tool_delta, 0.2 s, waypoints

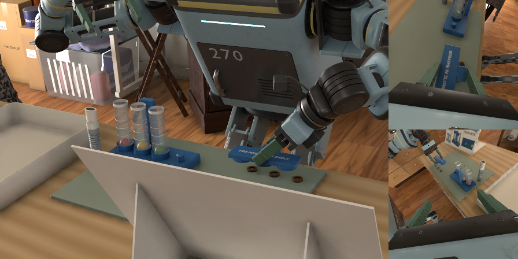R -212 399 1467, 41 60 -69, -87 2 -50, 110. L 104 579 1121, -62 71 33, 46 0 89, 63. Camera 657, -3 42 91, 100 6 0

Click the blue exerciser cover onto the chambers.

R500500500 L542500474499500501490
